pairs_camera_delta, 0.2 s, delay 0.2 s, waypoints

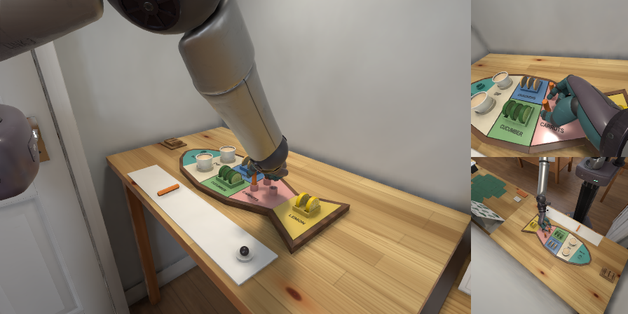R 58 42 721, -41 47 78, 78 -27 57, 15, tips 15 26 124, 15 68 126, 7 43 71, -10 41 63, -22 40 57. Base. Camera 413, -2 -91 -40

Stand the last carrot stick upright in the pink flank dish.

position x=-31 y=-51 z=-20 rotation rx=-7.4 ry=-6.5 rz=-11.0 grip=+3 thumb thumb_x=+0 thumb_y=-2 thumb_z=+0 index index_x=+0 index_y=+2 index_z=+0 middle middle_x=+0 middle_y=+1 middle_z=+3 ring ring_x=+0 ring_y=-1 ring_z=+3 little little_x=+1 little_y=-1 little_z=+2
